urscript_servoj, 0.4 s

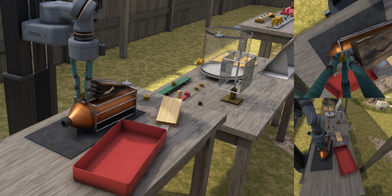R joints -3 64 36 116 -8 33 -76, 382 -285 143, 0 0 -100, -12 99 0, 25. Torso joints 840. Base. Camera 994 -1246 638, -33 85 -40, 92 39 6
servoj([-0.0531, 1.1142, 0.6216, 2.0282, -0.1404, 0.5690, -1.3292])
rq_move(205)
set_torso([0.840])
set_base([0.000, 0.000, 0.0000])

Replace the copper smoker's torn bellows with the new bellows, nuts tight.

servoj([0.0590, 0.9780, 0.5944, 2.0934, -0.1291, 0.5272, -2.1912])
rq_move(223)
set_base([0.000, 0.000, -0.0001])
